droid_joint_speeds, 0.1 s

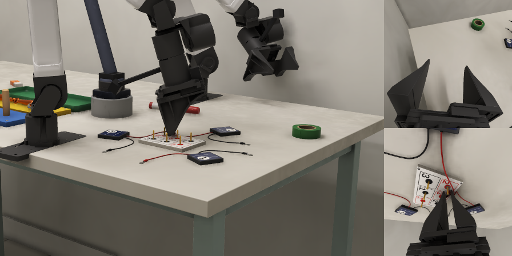R joints 44 -4 131 37 95 12, 249 -124 22, 26 12 -96, -52 85 -3, 12. L joints -51 -25 154 37 35 102, 301 336 107, 72 -41 -56, -53 -84 -8, 75. Camera 953 -1208 333, -50 83 -23, 85 52 2

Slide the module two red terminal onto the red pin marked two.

[0.00, 0.00, -0.02, 0.09, -0.04, -0.04, 0.83, 0.00, 0.00, 0.00, 0.00, 0.00, 0.00, 0.00]
